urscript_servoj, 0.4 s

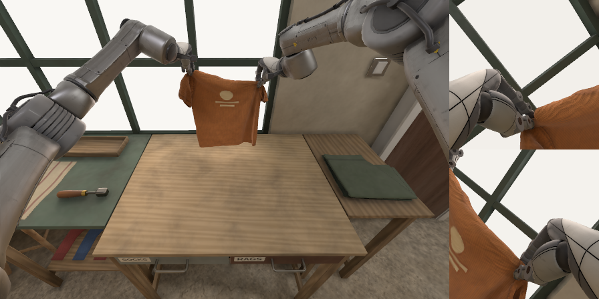R joints 117 31 -143 53 -141 -8 -64, 924 -138 1189, 47 19 -86, 80 31 50, 0, tips 17 42 136, 19 58 136, 8 56 137, -11 51 132. L joints 81 38 -40 55 -135 50 -156, 924 137 1238, 50 -7 -86, -86 12 -50, 0, tips 17 -43 135, 26 -55 136, 6 -54 136, -11 -51 131. Torso joints 763. Base. Head 0 39. Camera 145 1 1473, 77 0 -63, 0 -100 0
servoj([2.0501, 0.5465, -2.5002, 0.9191, -2.4652, -0.1391, -1.1157]) # right
rq_move(255) # right
set_thumb([0.017, 0.042, 0.136]) # right
set_index([0.019, 0.058, 0.136]) # right
set_middle([0.008, 0.056, 0.137]) # right
set_ring([-0.011, 0.051, 0.132]) # right
servoj([1.4051, 0.6562, -0.6900, 0.9607, -2.3599, 0.8682, -2.7220]) # left
rq_move(255) # left
set_thumb([0.017, -0.043, 0.135]) # left
set_index([0.026, -0.055, 0.136]) # left
set_middle([0.006, -0.054, 0.136]) # left
set_ring([-0.011, -0.051, 0.131]) # left
set_torso([0.763])
set_base([0.000, 0.000, 0.0000])
set_head([0.0012, 0.6792])

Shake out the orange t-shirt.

servoj([1.9455, 0.7394, -2.1800, 1.1990, -2.5100, 0.1380, -1.3814]) # right
set_thumb([0.022, 0.077, 0.119]) # right
set_index([0.021, 0.038, 0.127]) # right
set_middle([0.006, 0.043, 0.130]) # right
servoj([1.2734, 0.7405, -0.7233, 1.2393, -2.4420, 0.9129, -2.5410]) # left
set_thumb([0.021, -0.076, 0.119]) # left
set_index([0.021, -0.035, 0.127]) # left
set_middle([0.005, -0.043, 0.131]) # left
set_ring([-0.012, -0.051, 0.131]) # left
set_base([0.000, 0.000, 0.0001])
